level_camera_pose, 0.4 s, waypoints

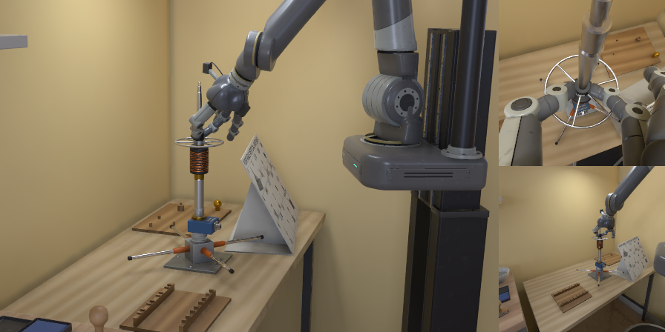R -114 299 1702, -52 76 39, 59 -1 81, 15, tips 0 -20 175, 30 94 176, 0 19 177, -30 95 177. Base. Camera 656, 0 22 98, 100 -2 0
R471575676448576539559499581015t500500500i500500500m500500500r500500500 B500500500

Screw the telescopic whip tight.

R471575676448576539561500580002t500502499i500501500m500496499r500501500
